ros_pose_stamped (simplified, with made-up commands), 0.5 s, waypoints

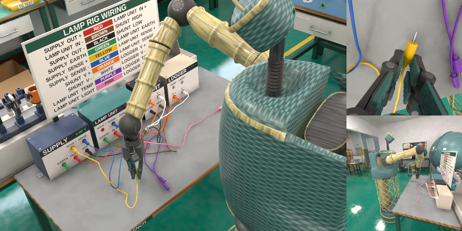R 570 90 843, -6 10 -99, -85 -52 0, 12. Base. Camera -321 911 2064, 50 -61 -62, -81 -58 -8
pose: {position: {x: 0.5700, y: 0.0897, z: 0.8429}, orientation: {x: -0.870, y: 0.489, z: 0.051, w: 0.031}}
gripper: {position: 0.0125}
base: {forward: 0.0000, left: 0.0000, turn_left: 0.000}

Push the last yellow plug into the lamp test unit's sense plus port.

pose: {position: {x: 0.6626, y: 0.0372, z: 0.8967}, orientation: {x: -0.970, y: 0.234, z: 0.059, w: 0.013}}
gripper: {position: 0.0000}
base: {forward: 0.0000, left: 0.0001, turn_left: 0.000}
